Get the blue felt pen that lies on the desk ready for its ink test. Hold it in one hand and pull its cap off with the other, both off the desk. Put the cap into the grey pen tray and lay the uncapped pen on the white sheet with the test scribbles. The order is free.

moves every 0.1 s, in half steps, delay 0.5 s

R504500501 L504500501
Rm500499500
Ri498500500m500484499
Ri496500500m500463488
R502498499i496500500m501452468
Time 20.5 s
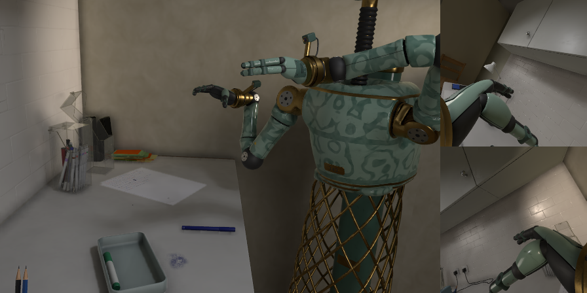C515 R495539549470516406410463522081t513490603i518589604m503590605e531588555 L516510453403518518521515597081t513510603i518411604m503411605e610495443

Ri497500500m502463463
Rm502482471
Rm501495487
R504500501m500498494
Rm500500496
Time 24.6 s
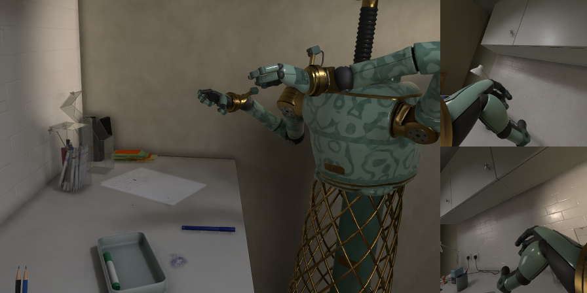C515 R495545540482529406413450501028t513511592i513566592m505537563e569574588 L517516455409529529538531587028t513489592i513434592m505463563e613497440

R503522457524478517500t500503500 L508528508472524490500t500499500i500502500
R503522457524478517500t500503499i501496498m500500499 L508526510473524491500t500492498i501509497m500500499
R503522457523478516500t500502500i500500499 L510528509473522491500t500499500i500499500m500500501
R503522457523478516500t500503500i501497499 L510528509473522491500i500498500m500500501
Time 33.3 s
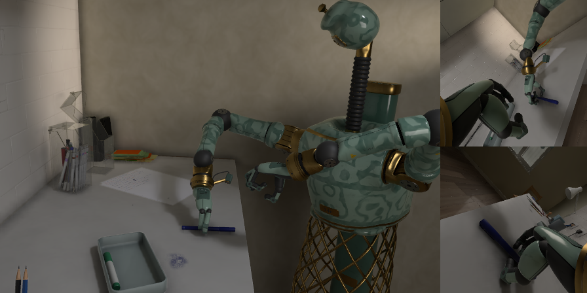C515 R496620489500599489502489401013t514522589i515558592m505537563e505559565 L527584468469594514586534461016t514481590i514441591m505463563e609532437

Rt499497500i500495500
Ri500495500
Ri501495500
Rt501500500i500499500 L502500501500502500500
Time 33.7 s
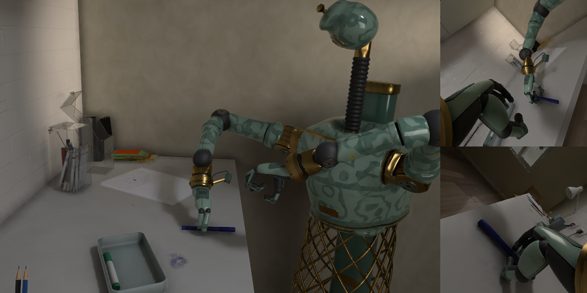C515 R496619489500599490502490401006t515525591i515552592m505537563e505559566 L527584467469594514586534461016t514481590i514441591m505463563e609531437

Rt501504499i501498498m500500499 L498502506500506500500
R504498501t501506498i501497497m500500497 L495504511500512500500
R504494501t501507498i501495497 L488508520500520500500
R504488499t500505498m500500497 L485510525500526500500
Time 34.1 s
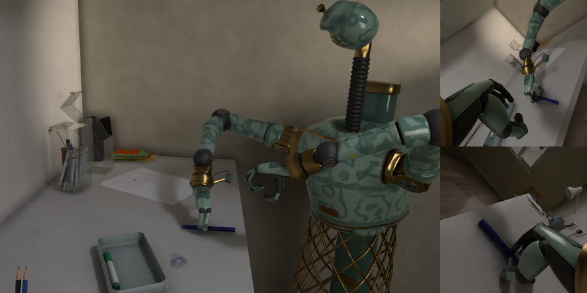C515 R496619489500599489502489401006t514523591i516546592m505537563e505559566 L527584467469594514586534461016t514481590i514441591m505463563e609531438

R505482497498494499500t500506498i500494497m500500497 L482510528500530500500
R505474497494488498500 L480510530501532502500
R505468495490482497500t501506498i501493497m500500497 L480510530501530502500
R506466491488474497500 L481510530500530500500
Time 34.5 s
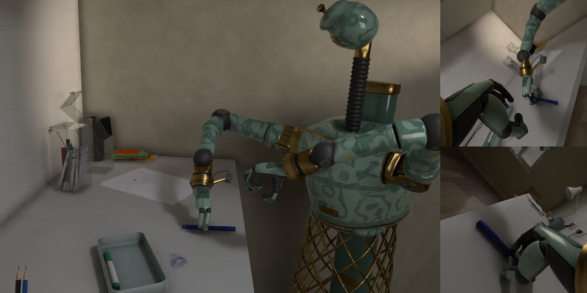C515 R496619489500599489502489401003t515526590i517545591m505537561e505559566 L525584469470594516583534455016t514481590i514441591m505463563e607533436

R507464489486470496500 L481510530500530500500
R508462488485468496500m500500498 L480510530500530500500
R508462488485468496500 L481510530500526500500
R508464488485468496500e491492473 L483510533499522502500
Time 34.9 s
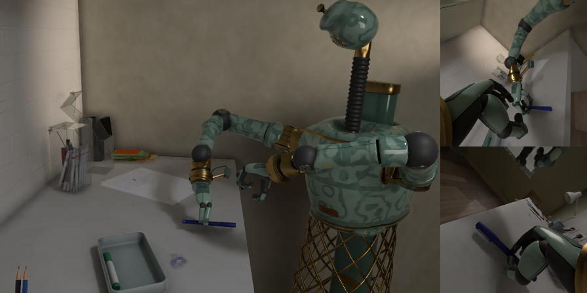C515 R496614488502599486510485402002t514526590i516545592m505537557e506560567 L520587476475594524569534436016t514481590i514441591m505463563e597545434

R509466488486472496500m500500498e491488471 L483510531499514502500
R507470489488476499500e493490473 L486508527500508500500
R505480495492484500500e496488478 L493504519
R505490497496492499500 L499502510
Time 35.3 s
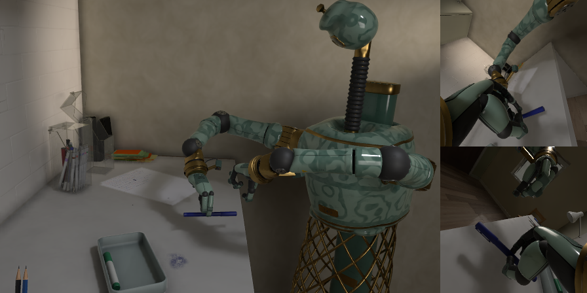C515 R497607485509597478529476407002t515526590i516544592m505537555e505561566 L516589482481594528555534424016t514481590i514441591m505463563e589550437

hold
L504500501
R504500501500500500500
hold
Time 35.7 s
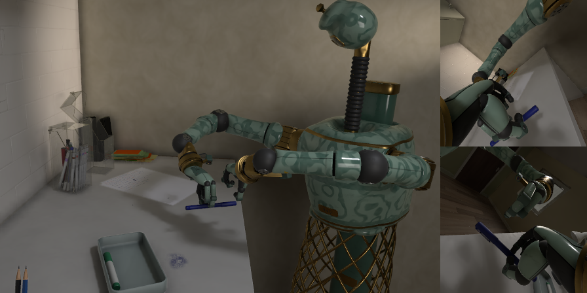C515 R498600483516594471546467418002t515526590i516544592m506537553e504559561 L512591488484594530547534418016t514481590i514441591m505463563e581554443

hold
L505510503499502504500
L507522506496502507500
L506530508495502509500
L504532509496504507500
L501528511
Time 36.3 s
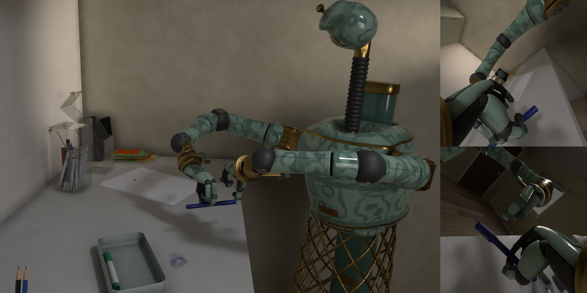C515 R498599482517594470548466419002t515526590i516544592m506537553e503558560 L511591489484594529547534419016t514481590i514441591m505463563e580555444

L500522508
L501514504
R504498501
L504502501
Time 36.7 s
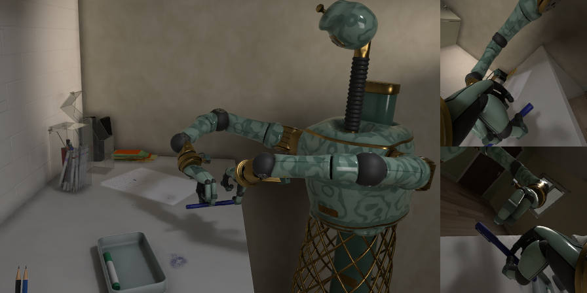C515 R498599482517594470548466419002t515526590i516544592m506537553e503558560 L511595490480594528545534417016t514481590i514441591m505463563e581556443

Lt500496500i500504500
Lt500495500
Li500504500
Li500505500
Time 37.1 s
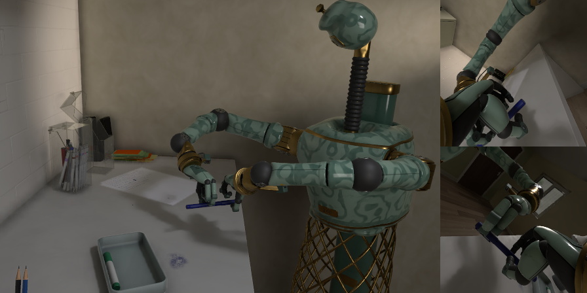C515 R498599482517594470548466419002t515526590i516544592m506537553e503558560 L511600492479594527543534416016t514481590i514441591m505463563e579559444

Lt500498500
Li500505500
Lt500498500i500505500
Lt500497500
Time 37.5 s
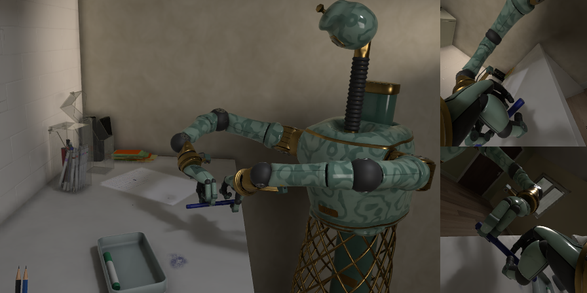C515 R498599482517594470548466419002t515526590i516544592m506537553e503558560 L511601492479594527543534416012t514478590i514444591m505463563e579559444

Li501505500
Lt500499500i500501500
Lt500500499i500502499m500500499
Lt501498498i501503498m500500497
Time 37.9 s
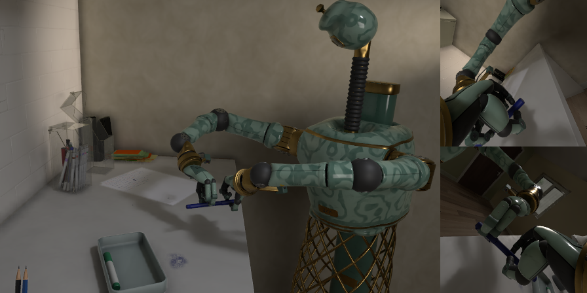C515 R498599482517594470548466419002t515526590i516544592m506537553e503558560 L511601492479594527543534416006t514475590i515449591m505463563e579559444

hold
Lt501496498i501504498m500500497
Lt500496499m500500497
hold
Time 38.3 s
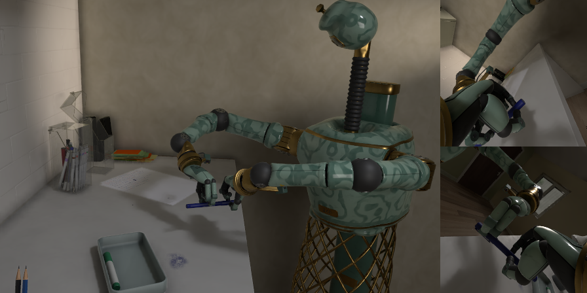C515 R498599482517594470548466419002t515526590i516544592m506537553e503558560 L511601492479594527543534416003t514473591i515452592m505463563e579559444

Lm500500497
Rt500508497i502492495m500501500 Lt501495498i501505498
Rt501512494i503488491 Lt501490496i501509495m500500498
Rt501515492i503486489 Lt502485492i502514491m500499498
R500500500t502516492i504485489 L506500502i503514491
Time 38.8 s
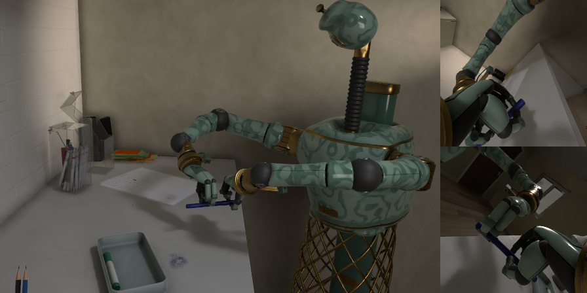C515 R498599482517594470548466419002t515526590i516544592m506537553e503558560 L511601492479594527543534416002t514473590i516453591m505463557e579559444

R499500498 L508500502t502485492i503515491m500499498
R499498498 L512500503
R497498497t501515493 L513500506
R493498496 L513500506
R495498497 L513500506
R497498497 L512500503
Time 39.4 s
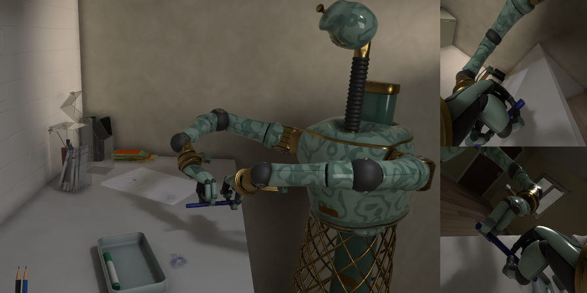C515 R498599482518594470548466419001t515527590i516544592m506538553e503558559 L511601492479594527543534416002t514472590i516453592m505462555e579559444

R497498497 L511500505
R499500498
L506498502
hold
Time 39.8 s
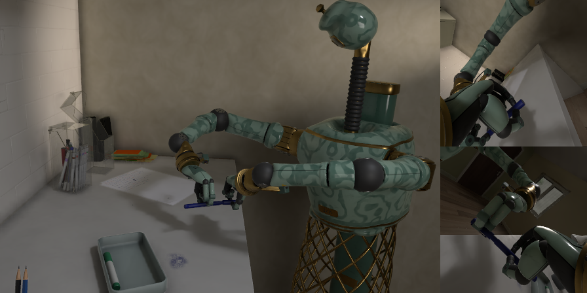C515 R497599482517594470547465419001t515527590i516544592m506538553e503558558 L512601493479594527543534416002t514472590i516453592m505462553e580559443

hold
hold
Rt501514494i503486490m500500499 Lt503487494i502513491m500500499e495488509
Rt501513494 Le494476515
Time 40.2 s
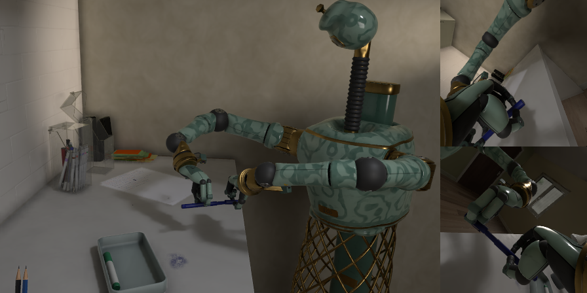C515 R495599481517594470548466419001t514527590i516544592m506538553e503558557 L513601493479594527543534416002t514472590i516453592m505462553e581558442

Ri503487490 L504500501t503488494e493474519
Rt501512495i503487491 Li502512492e492472523
Le493472525
Le493474527
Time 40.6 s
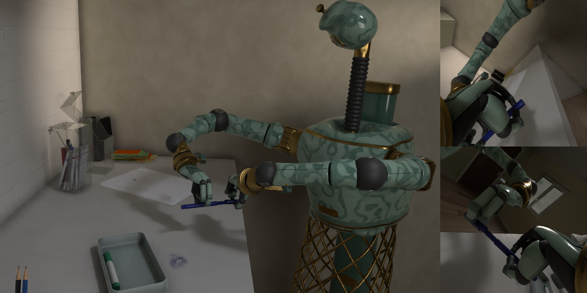C515 R495599481517594470548466419001t514527590i516544592m506538553e503557557 L513601493479594527543534416002t514472590i516453592m505462553e581557443

Lt502489495e490478528
Le489478532
Le491480535
Le490482537
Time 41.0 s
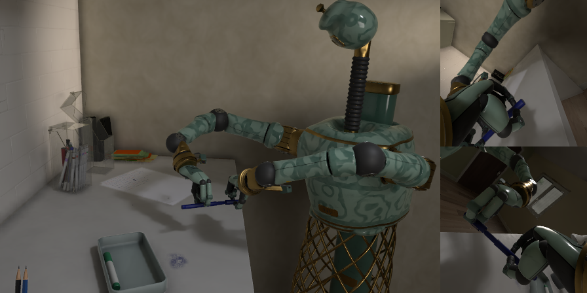C515 R495599481517594470548466419001t514527590i516544592m506538552e503557557 L513601493479594527543534416002t515472590i515453592m505462553e580550447

R500498500 L508500502
R493498496 L515500506
R488498497500502500500 L520500503502498501500
R487498503500504500500 L520500495500496500500
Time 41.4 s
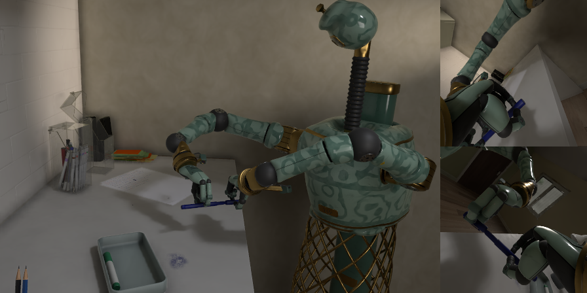C515 R495599481517594470548466419001t514527590i516544592m506538552e503557557 L513601493479594527543534416002t515472590i515454592m505462553e579545451

R482500522499512502500 L522500479500488500500
R475504545499522502500 L526500457500478500500
R472506565500532500500 L525502447502472499500
R470506575502536501500 L517502446502466499500
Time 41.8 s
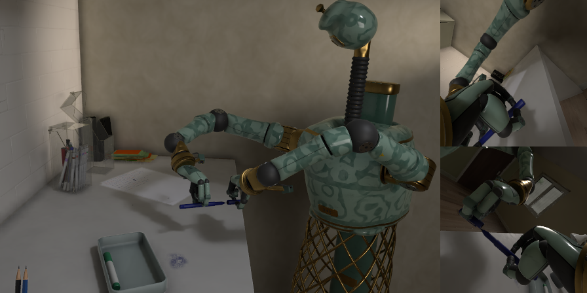C515 R493599480518594470547465419001t514527590i516544592m506538552e502557555 L515601494479594527543534417002t516472590i515454592m505462553e580541454

R468506580502538501500 L507502460501464498500
R468508580502538499500 L494502478501464498500
R468508580502538499500 L486504490501462498500
R468508580502538501500 L483506495500462500500
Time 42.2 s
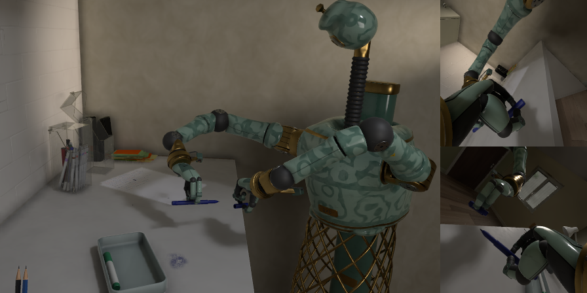C515 R488600487513594468537465414001t514527590i516544592m506538552e503558561 L519601487476594525553534422002t516472590i515454592m505462553e584539450

R468508580502538501500 L485506496500462500500
R470506579502538501500 L485506494501462498500e495554474
R468506578502538501500 L485504494501462498500
R468506580504538501500 L483504493500462500500
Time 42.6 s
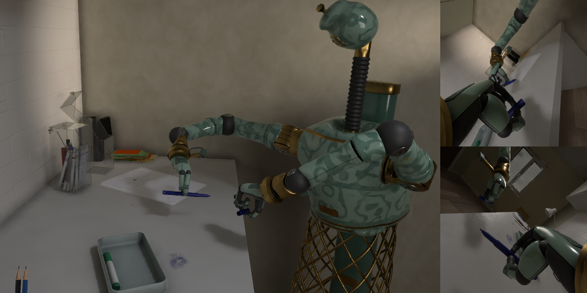C515 R479601506503594466507466406001t514527590i516544592m506538552e513568580 L518602480471594518574534443002t516472590i515454592m505462553e591540441

R466506580504538501500 L483504495502462501500
R466508580502538501500 L483504495502462501500
R466508580502540499500e521520508 L483504495500464500500
R468506580502540501500 L483504495500464500500
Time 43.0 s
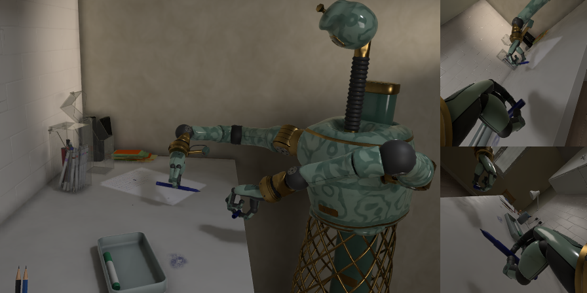C515 R472603522495594467483466407001t514527590i516544592m506538552e520576587 L515603479468594510587533463002t516472590i515454592m505462553e591547436

R468506578502538501500 L483504495501462498500
R467506576502538501500 L483504495501462498500
R468510572504536499500e501506498 L483504495502462501500e467514537
R472516565507532496500t502511495e493504494 L483506495502464501500t500489495
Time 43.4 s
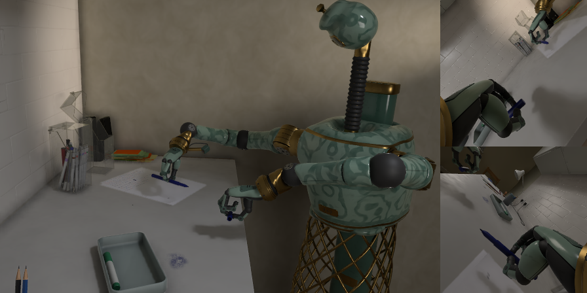C515 R464605539486595471457467416001t514527590i516544592m506538552e527581591 L510604477467594502594533489002t516472590i515454592m505462553e587554437

R478528544511524490500 L485514496501468496500e469522537
R486542521512514487500 L486526496503476490500e475528533
R494542509512506487500 L491538495506484485500
R499532502509502490500 L495548497507492483500
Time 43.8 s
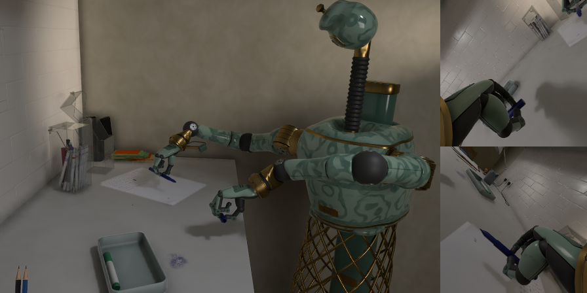C515 R455607557479595477434468431001t514527590i516544592m506538552e531584592 L506605476469595494593532516002t516472590i515454592m505462553e581555443

R502520499505500495500 L499546498506498485500
R505508497502500499500 L502536501505502491500
R506502500 L502522501
L502510499501500498500
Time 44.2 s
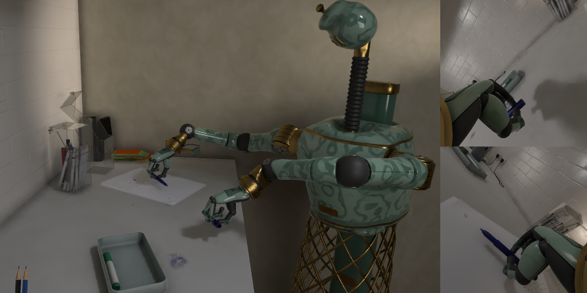C515 R450616566485598488422481440001t514527590i516544592m506538552e528584591 L502610475477597490589525538002t515472590i515454592m505462553e574561451

R504498499
hold
hold
hold
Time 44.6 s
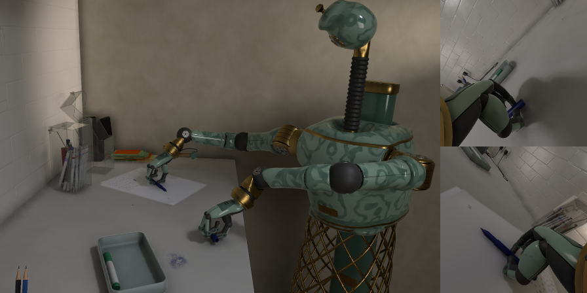C515 R450619566487599490422484440001t514527590i516544592m506538552e527583591 L501618475485599493591516539002t515472590i515454592m505462553e573565453

hold
hold
R503498497
hold
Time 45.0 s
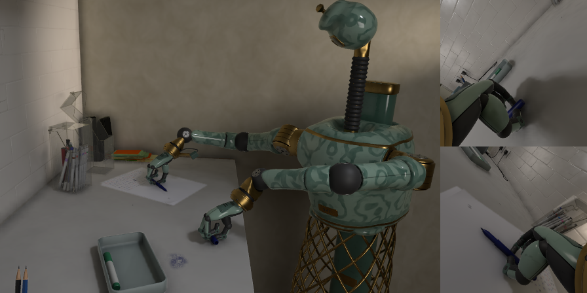C515 R451619566487599490422484440001t514527590i516544592m506538552e527583591 L501619475486599493591516539002t515472590i515453592m505462553e573565453

hold
Rt502511496i503488491 L504500501t501490496
Rt501505498i501494496 Lt500495498i501506496
Rt500499500i500500501 Lt500501500i500500501
R504496499t500498500i500502500 Lt500502500i500498500
Rt500497500i500503500 Lt500503500i499497500
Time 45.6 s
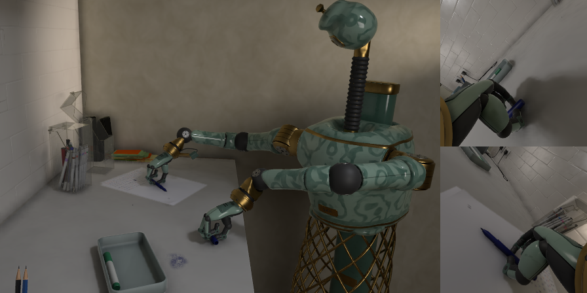C515 R450619565487599490422484440001t514527590i516544592m506538552e527583590 L501619475486599493591516539002t514472590i515454592m505462553e573565453

R504496499t500496500i500504499 L502498499t500504500i499496499
R504496499t499492500i498512499m500499503 L502496499t500506501i499492499m500501503
R504492499t500495500i499510499m500499506 L504492499t500503500m500501506
R504486499t500499500m500498506 L504486501t501500500m500502506
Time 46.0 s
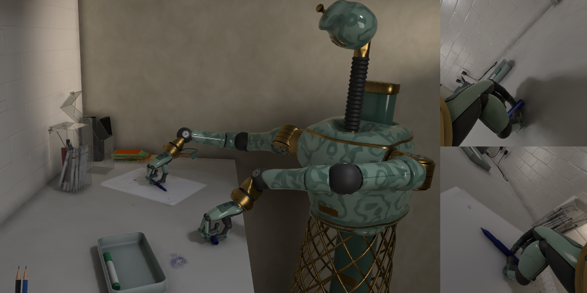C515 R450618565487599490422484440003t514526591i515545593m506538552e527583590 L501619475486599493591516539004t514474590i515452593m505462553e573565453

R504472499t501503500m500499506 L504474501t500498500i500499500m500501506
R507460498t500501500i499502500m500500505 L507460498499500502500m500500504
R512454485499500502500 L515450490t500499500m500499503
R517452467499502504500 L524444480499500504500
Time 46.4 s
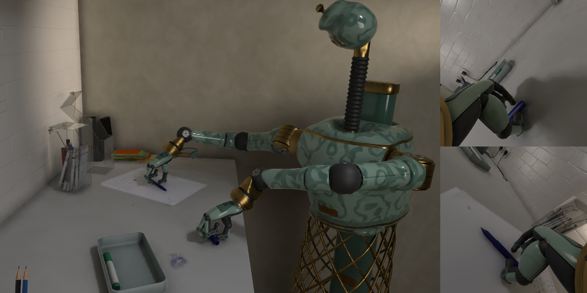C515 R450618565487599490422484440014t513519591i514555592m506537555e527583591 L501618475486599493591516539012t514479591i515445591m505463555e573565453

R525456447497504503500i500501500e502508499 L537442464498500506500m500500501e531472461
R533462430495504505500 L547444450498500506500
R538464419494506507500 L552446446497500505500
R539466415495506509500 L554444444496500507500
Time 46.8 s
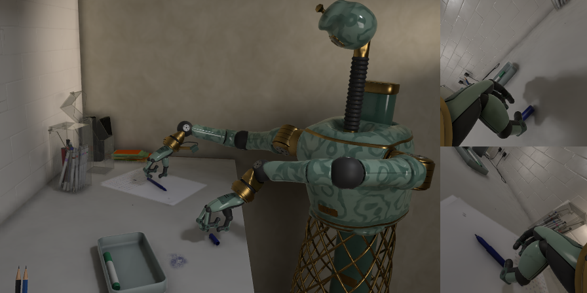C515 R451610564487599490422483440014t514520591i514558592m506536561e527582591 L502610474485599493590517539011t514477591i514444591m505464561e574560451

R539466417494506509500 L556444445496500507500
R539466417494504507500 L554446446496500507500
R537468417494504507500 L554446446496500507500e565486466
R537468415494506507500 L554446444497500505500
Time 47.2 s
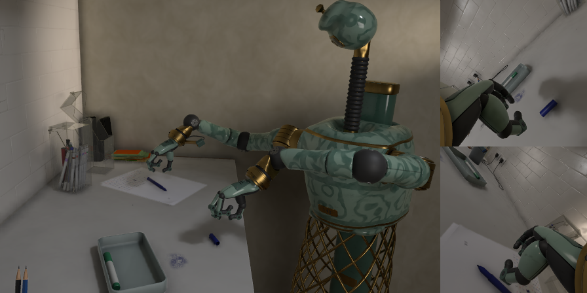C515 R457601550482598489420479444015t514520591i514559592m506536562e528583591 L511598464481598491590521539010t514477591i515444591m505464562e584553441

R539468415494506507500 L554446444497498505500
R543468418495506505500 L554446446498498508500
R547470419495506503500 L548450451498500508500
R550474420498506501500 L541458457497500505500
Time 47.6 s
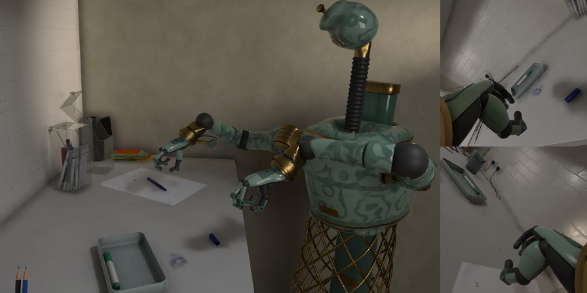C515 R464595534476596487420473447015t514520591i514559592m506536562e527582591 L521587453475596489588527538010t514477591i515444591m505464562e596548433

R554476423498506499500 L528472472
R556476424499506498500 L516486486
R558478424499506498500
R558478422499506498500
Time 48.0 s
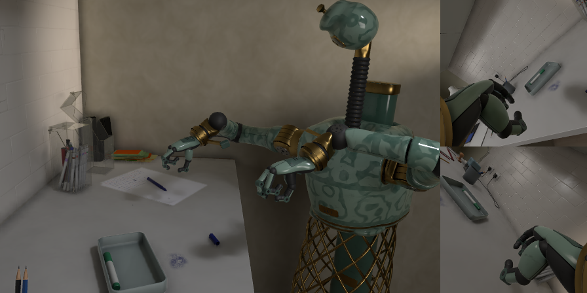C515 R472588516471595485418468452015t514520591i514559592m506536562e519574586 L532575441470595487587533538010t514477591i515444591m505464562e612545428

R558476422498506499500
R558476424500506500500
R554480432501504498500
R545482442499504498500
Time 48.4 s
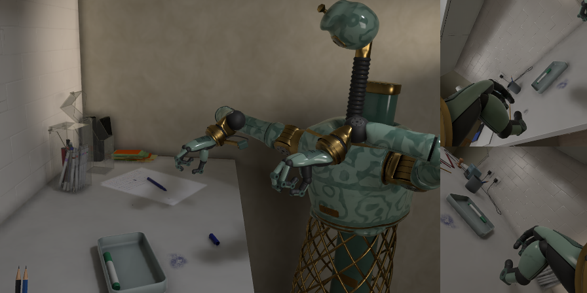C515 R484583499471595486416468456015t514520591i514559592m506536562e509558573 L537570436469594486586534538010t514477591i515444591m505464562e621545427

R531488461e508486446
R515494481
R505498495500500500500
hold
